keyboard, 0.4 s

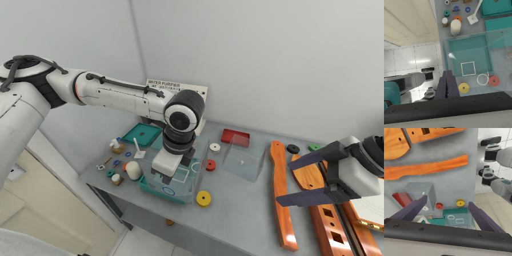R 273 359 213, -33 90 27, -63 0 -77, 128. L -75 380 235, -24 97 8, 34 1 94, 3. Base. Head 20 38. Camera 579, 0 62 79, 100 0 0

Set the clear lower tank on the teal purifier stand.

L> a38 f7 w37 q1 x3
